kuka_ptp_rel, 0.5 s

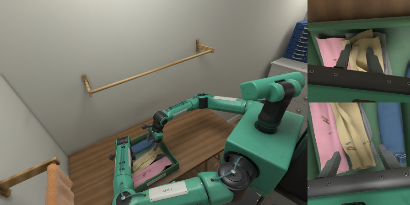R joints 79 -3 -77 82 70 -77 10, 565 230 914, 16 39 -91, 95 -31 3, 80. L joints 88 56 -99 91 89 -91 -89, 589 408 825, -17 11 -98, 82 -54 -20, 34. Torso joints 549. Base. Camera 29 605 1730, 61 -52 -60, -71 -69 -13

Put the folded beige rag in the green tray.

L: PTP_REL {A1 0.13, A2 0.98, A3 0.13, A4 0.81, A5 0.03, A6 -0.28, A7 -0.20}
L: GRIP(26.0)
